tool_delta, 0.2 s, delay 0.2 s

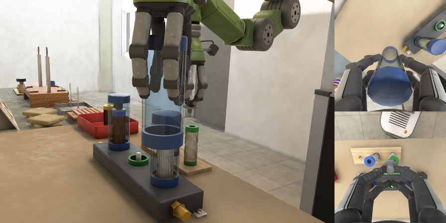R 47 123 717, 0 100 1, 53 1 -85, 12, tips 18 -13 146, 18 15 147, -18 7 144, -18 -5 144. L -3 49 385, 0 100 0, 21 0 98, 36, tips 18 26 145, 18 -26 145, -18 -26 145, -18 26 145. Base. Camera 300, 1 21 98, 100 -3 0

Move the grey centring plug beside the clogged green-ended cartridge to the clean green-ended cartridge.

R500512500499500500488t500511496i500482493m500491496r500509496 L500500500500500500485t499462480i503553464m503553463r503447462 B500500500
